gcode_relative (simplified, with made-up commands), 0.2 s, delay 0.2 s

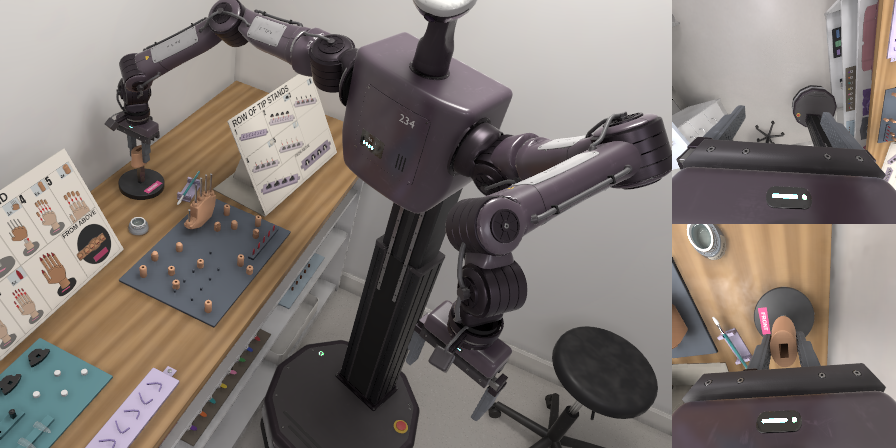R 271 -711 952, 0 1 -100, 28 -96 -1, 34. L 472 411 1325, 0 0 -100, 0 -100 0, 110. Base. Camera 1032 569 2064, -60 -44 -66, -69 71 15

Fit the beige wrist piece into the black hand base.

T1 G91 G1 X0.0 Y0.0 Z0.0 A0.0 B0.0 C0.0 S0.0
